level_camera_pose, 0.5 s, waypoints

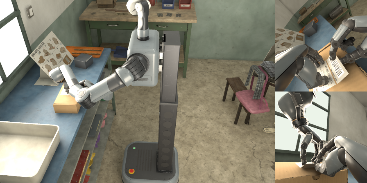R -442 1044 1399, -91 42 6, -32 -77 55, 3, tips 17 32 124, 25 60 125, 6 44 75, -13 40 66. L -505 1050 1403, -1 100 0, -2 0 -100, 35, tips 16 -22 124, 26 -73 125, 6 -74 125, -15 -73 121. Base. Camera 1981, -1 61 79, 100 2 0
R389761600409542506468423555003t500500500i500500500m500500500r500500500 L374763601499600500498500400035t500500500i500500500m500500500r500500500 B500500500

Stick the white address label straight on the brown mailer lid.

R389761600409542505468423555004t500499500i499500500 L373763601498600500498500400036m500500501
